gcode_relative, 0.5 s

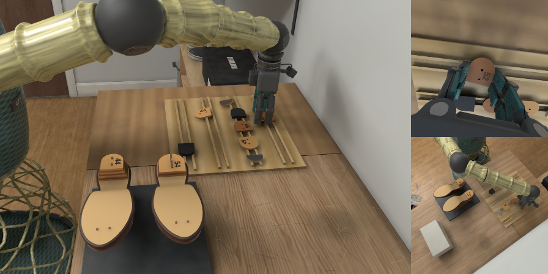R 851 124 34, 0 0 -100, 0 -100 0, 51. Base. Camera 694 -889 655, -1 82 -58, 100 3 3

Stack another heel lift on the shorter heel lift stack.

G91 G1 X-14.2 Y-22.2 Z35.4 A0.0 B-0.1 C4.4 S40.5
